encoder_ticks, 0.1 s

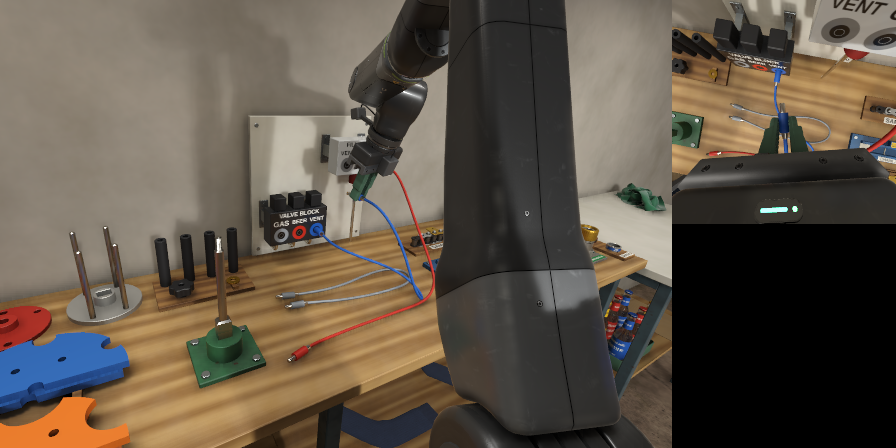R joints 15 37 68 14 58 -42, 651 -180 1108, 34 12 -93, 35 -94 0, 13. Torso joints 520. Camera -17 212 1360, 82 -42 -39, -43 -90 7
2224,2469,2820,2211,2711,1570,13,520

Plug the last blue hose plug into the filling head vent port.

2229,2471,2780,2173,2729,1688,0,520
